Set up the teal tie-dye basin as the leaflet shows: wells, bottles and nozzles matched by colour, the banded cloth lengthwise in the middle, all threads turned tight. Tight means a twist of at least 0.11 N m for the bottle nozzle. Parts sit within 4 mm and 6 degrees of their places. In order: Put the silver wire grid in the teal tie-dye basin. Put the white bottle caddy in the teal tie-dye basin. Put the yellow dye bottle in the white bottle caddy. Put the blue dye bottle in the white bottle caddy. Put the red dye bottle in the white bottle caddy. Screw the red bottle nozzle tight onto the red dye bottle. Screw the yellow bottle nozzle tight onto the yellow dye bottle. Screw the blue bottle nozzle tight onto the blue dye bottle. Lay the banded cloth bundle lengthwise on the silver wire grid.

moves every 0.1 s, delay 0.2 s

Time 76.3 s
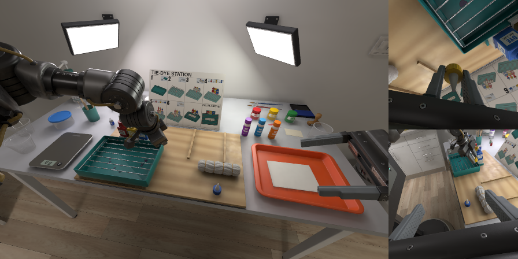C541 R560566300412542522522497597110e658569243 L464609362511589544441470575030e401529324

L460487526483467495500e505477494
L462487524481468496500e514481499
L463487523481468497500e523486504
L462489524482468498500e532492509
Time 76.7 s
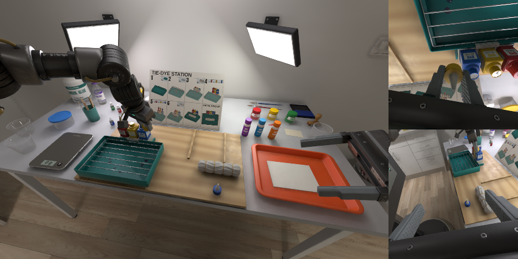C541 R560566300412542522522497597110e658569243 L446603374502596526409491540030e398523320

L465491524485472499500e539498512
L473496521491481499500e532502510
L481500516497491500500
L490502507
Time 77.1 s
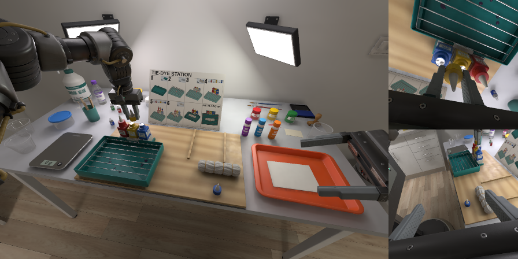C541 R560566300412542522523497597110e658569242 L431599384500600501400500498030e410520323

hold
L499501500
hold
L500501500
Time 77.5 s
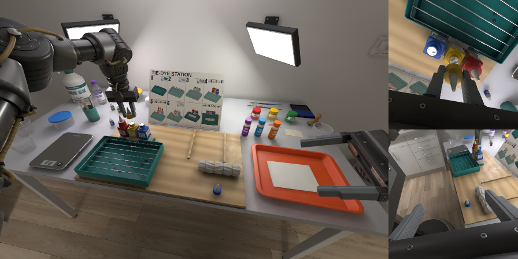C541 R560566300412542522522497597110e658569243 L427599387500600500400500494030e415521325

L500507497500499500500
L500514495
L500516496
L500513498
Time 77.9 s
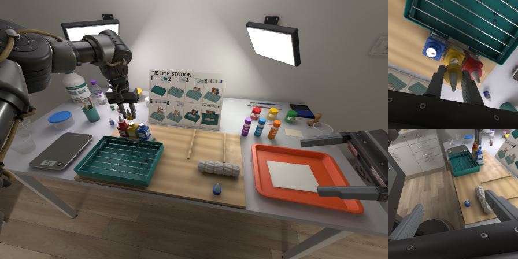C541 R560566300412542522522497597110e658569243 L427602386500600500400500493030e414522325

L501511499
L501509499
L500507499
L499504500
